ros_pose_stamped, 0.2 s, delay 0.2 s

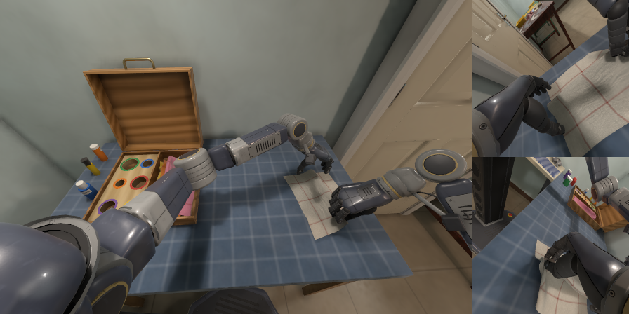R 390 -229 62, 0 0 -100, -28 96 0, 0, tips 16 43 123, 22 56 125, 4 55 124, -13 51 122, -28 53 109. L 572 -164 41, 2 -5 -100, -31 95 -5, 87, tips 15 4 124, 21 -98 126, 4 -97 125, -13 -98 122, -27 -95 107. Base. Head 14 46. Camera 112 18 533, 67 17 -72, 25 -97 0
right_pose: {position: {x: 0.3895, y: -0.2295, z: 0.0617}, orientation: {x: 0.139, y: -0.990, z: -0.001, w: 0.000}}
right_gripper: {position: 0.0000}
right_thumb: {thumb_x: 0.0161, thumb_y: 0.0426, thumb_z: 0.1228}
right_index: {index_x: 0.0217, index_y: 0.0564, index_z: 0.1252}
right_middle: {middle_x: 0.0042, middle_y: 0.0545, middle_z: 0.1245}
right_ring: {ring_x: -0.0126, ring_y: 0.0513, ring_z: 0.1220}
right_little: {little_x: -0.0281, little_y: 0.0533, little_z: 0.1092}
left_pose: {position: {x: 0.5719, y: -0.1638, z: 0.0409}, orientation: {x: -0.157, y: 0.987, z: -0.026, w: 0.008}}
left_gripper: {position: 0.0866}
left_thumb: {thumb_x: 0.0148, thumb_y: 0.0041, thumb_z: 0.1240}
left_index: {index_x: 0.0215, index_y: -0.0976, index_z: 0.1255}
left_middle: {middle_x: 0.0037, middle_y: -0.0973, middle_z: 0.1252}
left_ring: {ring_x: -0.0129, ring_y: -0.0980, ring_z: 0.1220}
left_little: {little_x: -0.0269, little_y: -0.0946, little_z: 0.1071}
base: {forward: 0.0000, left: 0.0000, turn_left: 0.000}
head: {pan: 0.248, tilt: 0.800}

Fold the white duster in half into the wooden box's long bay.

right_pose: {position: {x: 0.3895, y: -0.2293, z: 0.0617}, orientation: {x: 0.139, y: -0.990, z: -0.001, w: 0.000}}
right_thumb: {thumb_x: 0.0166, thumb_y: 0.0507, thumb_z: 0.1193}
right_index: {index_x: 0.0209, index_y: 0.0486, index_z: 0.1222}
right_middle: {middle_x: 0.0038, middle_y: 0.0534, middle_z: 0.1233}
right_ring: {ring_x: -0.0126, ring_y: 0.0512, ring_z: 0.1220}
right_little: {little_x: -0.0280, little_y: 0.0533, little_z: 0.1092}
left_pose: {position: {x: 0.5723, y: -0.1631, z: 0.0217}, orientation: {x: -0.157, y: 0.988, z: -0.008, w: 0.004}}
left_gripper: {position: 0.0864}
left_thumb: {thumb_x: 0.0146, thumb_y: 0.0041, thumb_z: 0.1240}
left_index: {index_x: 0.0214, index_y: -0.0970, index_z: 0.1256}
left_middle: {middle_x: 0.0037, middle_y: -0.0967, middle_z: 0.1251}
left_ring: {ring_x: -0.0128, ring_y: -0.0974, ring_z: 0.1219}
left_little: {little_x: -0.0275, little_y: -0.0976, little_z: 0.1055}
base: {forward: 0.0000, left: 0.0001, turn_left: 0.000}
